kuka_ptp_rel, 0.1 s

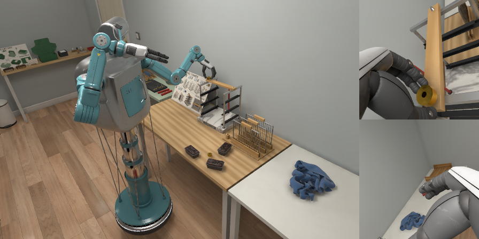R joints 85 52 -22 121 76 -93 103, 419 -196 1549, 35 80 -49, 92 -39 1, 96, tips 15 -12 123, 21 106 124, 4 106 125. L joints 34 25 58 89 16 -105 -52, 377 613 1126, 1 0 -100, -100 -7 -1, 32, tips 15 -23 124, 24 -70 125, 7 -70 125. Torso joints 494. Base. Camera 952 -1103 1871, -38 76 -52, 91 40 -8

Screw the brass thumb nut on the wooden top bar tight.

L: PTP_REL {A1 0.03, A2 -3.25, A3 -0.79, A4 4.24, A5 -6.63, A6 2.74, A7 8.33}
L: GRIP(31.1)
L: SET_thumb({thumb_x -0.1, thumb_y -0.9, thumb_z 1.0})
